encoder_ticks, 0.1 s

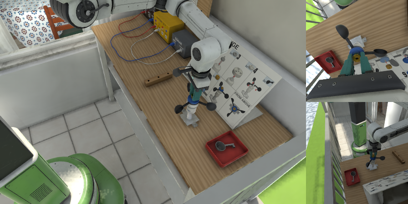R joints 1 80 101 105 -77 -82 -75, 567 -344 166, 0 0 -100, 55 84 0, 23. Torso joints 518. Base. Camera 8 -614 842, 47 42 -77, 67 -74 0
2061,2954,3200,3239,1171,1114,1199,23,518,0,0,2048

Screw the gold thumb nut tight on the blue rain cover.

2066,2975,3218,3241,1157,1136,1519,0,517,0,0,2048
